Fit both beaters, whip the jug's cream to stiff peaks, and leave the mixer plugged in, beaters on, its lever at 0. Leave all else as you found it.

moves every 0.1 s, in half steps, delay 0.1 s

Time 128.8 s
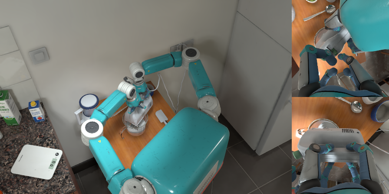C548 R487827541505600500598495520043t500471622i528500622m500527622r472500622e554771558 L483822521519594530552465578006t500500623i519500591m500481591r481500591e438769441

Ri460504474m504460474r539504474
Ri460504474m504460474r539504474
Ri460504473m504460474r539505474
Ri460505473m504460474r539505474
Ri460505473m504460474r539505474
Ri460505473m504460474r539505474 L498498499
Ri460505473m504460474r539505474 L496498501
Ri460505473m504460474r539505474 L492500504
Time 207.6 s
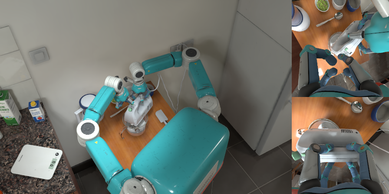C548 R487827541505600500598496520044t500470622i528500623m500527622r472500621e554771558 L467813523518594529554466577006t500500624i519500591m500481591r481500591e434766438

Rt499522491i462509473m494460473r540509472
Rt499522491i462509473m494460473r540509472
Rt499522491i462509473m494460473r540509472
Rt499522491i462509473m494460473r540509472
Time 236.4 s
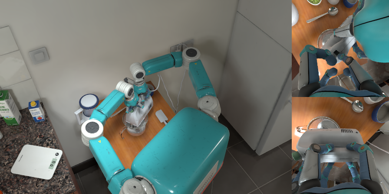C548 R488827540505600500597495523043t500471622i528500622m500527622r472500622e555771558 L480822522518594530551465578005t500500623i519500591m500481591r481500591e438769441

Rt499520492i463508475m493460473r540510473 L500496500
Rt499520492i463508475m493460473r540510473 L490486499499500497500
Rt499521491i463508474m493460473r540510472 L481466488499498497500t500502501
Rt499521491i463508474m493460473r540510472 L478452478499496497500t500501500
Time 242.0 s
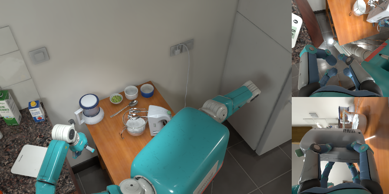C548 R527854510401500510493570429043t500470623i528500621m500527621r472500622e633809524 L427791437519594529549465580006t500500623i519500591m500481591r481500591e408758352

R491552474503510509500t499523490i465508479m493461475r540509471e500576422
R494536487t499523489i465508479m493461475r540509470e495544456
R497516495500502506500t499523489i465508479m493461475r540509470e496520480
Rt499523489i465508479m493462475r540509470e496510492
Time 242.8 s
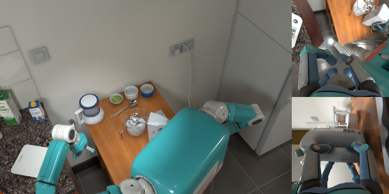C548 R526866505402495519483570430043t500470623i528500621m500527621r472500622e636826504 L428791437519594529549465580006t500500623i519500591m500481591r481500591e408758352

Rt499523490i465508480m493462476r540509471
Rt499523489i465508480m493462475r540509470
Rt499523489i465508480m493462475r540509470
Rt499523489i465508480m493462476r540509470
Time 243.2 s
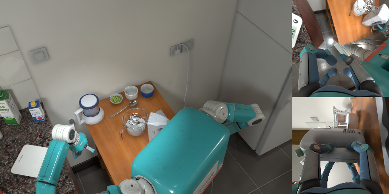C548 R526866505402495519483570430043t500470623i528500621m500527621r472500622e636826504 L428790437519594529549465580006t500500623i519500591m500481591r481500591e408758352

R500498500t499523489i465508480m493462476r540509470
R500502500t499523489i465508480m493462476r540509470
R500504500t499523489i465508480m493462476r540509470e500508487
R499504497t499523489i465508480m493462476r540509470e500512481
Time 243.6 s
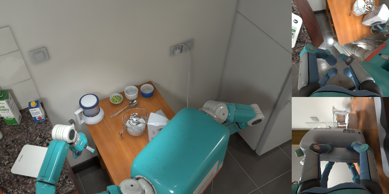C548 R526867505402495519483570430043t500470623i528500621m500527621r472500622e636827504 L428790437519594529549465580006t500500623i519500591m500481591r481500591e408758352

R501504498t499523489i465508481m493462476r540509470e500510485
R500504500t499523489i465508481m493462476r540509470e499508489
R500504500503500505500t499523489i465508481m493462476r540509470e497510491
R501506498t499523489i465508481m493462476r540509470e497510489
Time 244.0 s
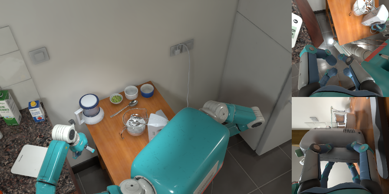C548 R526869505402495519483570431043t500470623i528500621m500527621r472500622e636828501 L428790437519594529549465580006t500500623i519500591m500481591r481500591e408758352

R501506498t499523489i465508481m493462476r540509470
R500508500t499523490i465508481m493462476r540509470
R500496500501500504500t499523490i465508481m493462476r540509470
R501494498499500502500i465508481m493462476r540509470
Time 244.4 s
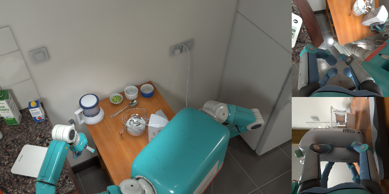C548 R526870505402493518482570431043t500470623i529500621m500527621r472500622e635830499 L428790437519594529549465580006t500500623i519500591m500481591r481500591e408758352

Rt499523489i465508481m493462476r540509469
Rt499523489i465508481m493462476r540509470
Rt499523489i465508481m493462476r540509470
Rt499523489i465508481m493462476r540509469
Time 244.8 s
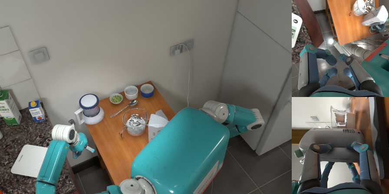C548 R526870505402493518482570431043t500470622i529500621m500527621r472500622e636830499 L428790437519594529549465580006t500500623i519500591m500481591r481500591e408758352

Rt499523489i465508481m493462476r540509469
Rt499522490i466507482m494462477r540507470
R500498500501500498500t500511496i482503494m498480492r522502490
Rt500499500i500500501m500500501r500500501
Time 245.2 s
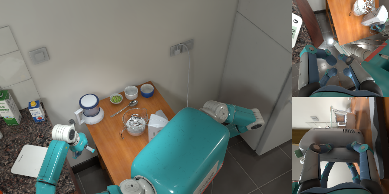C548 R526870505402493518482570431043t500470622i529500621m500527621r472500622e636830499 L428790437519594529549465580006t500500623i519500591m500481591r481500591e408758352

Rt500498500i501500500m500501500r499500500
Rt500498500i502500500m500502500r498500500
R500498500500500500500t500497500i503500500m500503500r498500500
Rt500491500i510500501m500511501r490500500
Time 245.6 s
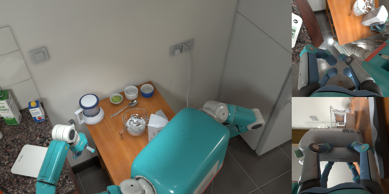C548 R526870505402495518483571431048t500467623i530500622m500529622r470500623e636829499 L428790437519594529549465580006t500500623i519500591m500481591r481500591e408758352

Rt500481500i520500501m500521501r480500500
Rt500481499i520500500m500520500r479500499
Rt500491500i511500500m500511500r488500500
Rt500499500i503500500r497500500
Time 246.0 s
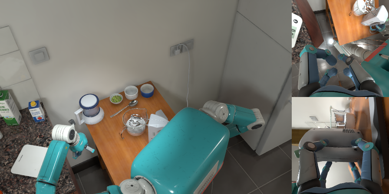C548 R526870505402495518484571431080t500451623i546500623m500545623r454500623e636829499 L428790437519594529549465580006t500500623i519500591m500481591r481500591e408758352

Rt500503500
Rt500502500i499500500
hold
hold
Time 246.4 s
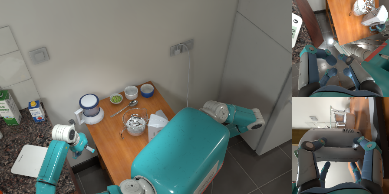C548 R526870505402495518484571431085t500451623i549500623m500549623r451500623e636829499 L428790437519594529549465580006t500500623i519500591m500481591r481500591e408758352

R507496498
R520496496e512490483
R538494493e524480470
R556494490e530468472
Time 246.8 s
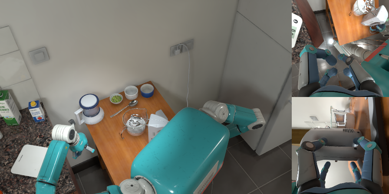C548 R527869505402495518484571431084t500451623i549500623m500549623r451500623e637828498 L428790437519594529549465580006t500500623i519500591m500481591r481500591e408758352

R564484495e533452489
R566472504e532440506
R562458516e530430518
R559448525e528420526
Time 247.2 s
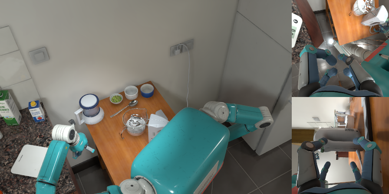C548 R540866504402495518484571431084t500451623i549500623m500549623r451500623e644818495 L428790437519594529549465580006t500500623i519500591m500481591r481500591e408758352

R551444531e521422528
R543446529e515426524
R533456523e508442521
R524470516e502458521
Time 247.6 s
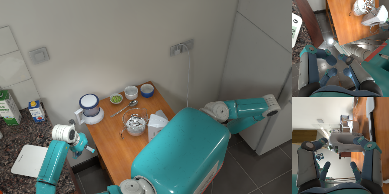C548 R552855510402495518484571431084t500451623i549500623m500549623r451500623e649801501 L428791437519594529549465580006t500500623i519500591m500481591r481500591e408758352

R514482509e496478518
R505492504e496492511
hold
hold
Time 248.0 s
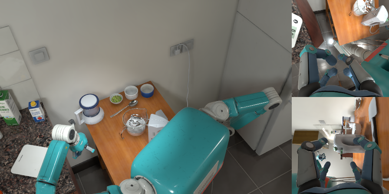C548 R555851512402495518484571431084t500451623i549500623m500549623r451500623e649794505 L428790437519594529549465580006t500500623i519500591m500481591r481500591e408758352

hold
hold
hold
R497500501
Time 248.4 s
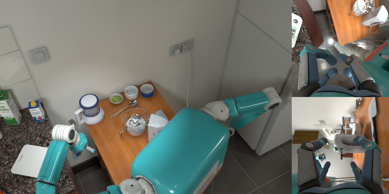C548 R555851512402495518484571431084t500451623i549500623m500549623r451500623e649794504 L428790437519594529549465580006t500500623i519500591m500481591r481500591e408758352

hold
hold
hold
hold
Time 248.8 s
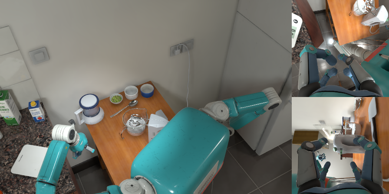C548 R554851513402495518484571431084t500451623i549500623m500549623r451500623e649795504 L428790437519594529549465580006t500500623i519500591m500481591r481500591e408758352

hold
hold
hold
hold
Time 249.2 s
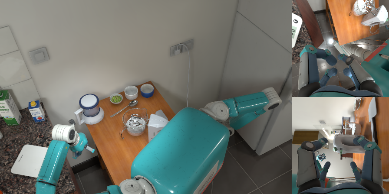C548 R554851513402495518484571431084t500451623i549500623m500549623r451500623e649795504 L428790437519594529549465580006t500500623i519500591m500481591r481500591e408758352

hold
hold
hold
hold
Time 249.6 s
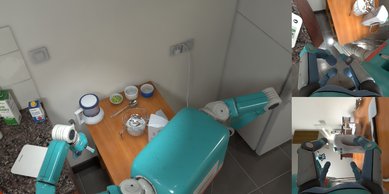C548 R554851513402495518484571431084t500451623i549500623m500549623r451500623e649795504 L428790437519594529549465580006t500500623i519500591m500481591r481500591e408758352

hold
hold
hold
hold
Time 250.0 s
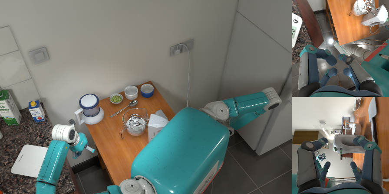C548 R554851513402495518484571431084t500451623i549500623m500549623r451500623e649795504 L428790437519594529549465580006t500500623i519500591m500481591r481500591e408758352

done
